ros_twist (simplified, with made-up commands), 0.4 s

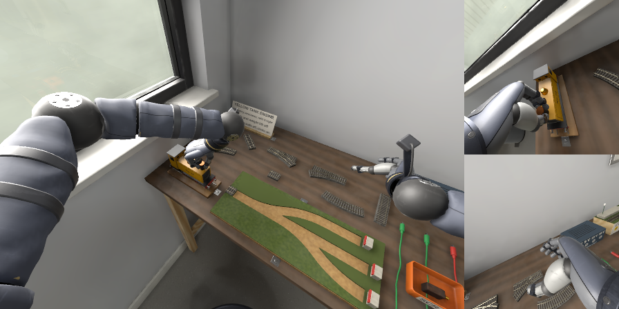R 497 -400 189, 74 20 -64, 26 -97 0, 76, tips 15 1 125, 21 92 125, 4 93 126, -12 93 121, -27 94 107. L 561 102 118, 0 0 -100, -28 -96 0, 6, tips 14 -35 124, 24 -54 125, 6 -58 125, -10 -43 56, -22 -42 51. Base. Camera 130 -1 610, 70 0 -72, 0 -100 0

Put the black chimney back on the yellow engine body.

right_twist: {linear: {x: 0.000, y: 0.000, z: 0.000}, angular: {x: 0.00, y: 0.00, z: 0.00}}
right_gripper: {position: 0.077}
right_thumb: {thumb_x: 0.000, thumb_y: 0.000, thumb_z: 0.000}
right_index: {index_x: 0.000, index_y: 0.000, index_z: 0.000}
right_middle: {middle_x: 0.000, middle_y: 0.000, middle_z: 0.000}
right_ring: {ring_x: 0.000, ring_y: 0.000, ring_z: 0.000}
right_little: {little_x: 0.000, little_y: 0.000, little_z: 0.000}
left_twist: {linear: {x: 0.000, y: 0.000, z: 0.000}, angular: {x: 0.00, y: 0.00, z: -2.08}}
left_gripper: {position: 0.000}
left_thumb: {thumb_x: 0.000, thumb_y: 0.000, thumb_z: 0.000}
left_index: {index_x: 0.000, index_y: 0.000, index_z: 0.000}
left_middle: {middle_x: 0.000, middle_y: 0.000, middle_z: 0.000}
left_ring: {ring_x: 0.000, ring_y: 0.000, ring_z: 0.000}
left_little: {little_x: 0.000, little_y: 0.000, little_z: 0.000}
cmd_vel: {linear: {x: 0.000, y: 0.000}, angular: {z: 0.000}}
